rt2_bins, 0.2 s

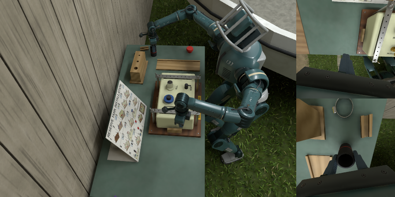R 445 -548 69, 0 0 -100, -9 -100 0, 47. L 491 331 291, -1 0 -100, -51 -86 0, 0. Base. Camera 761 1151 1593, -8 -62 -78, -97 22 -8

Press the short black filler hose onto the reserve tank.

0 128 140 139 128 128 128 170 128 128 128 128 128 128 255 128 128 128
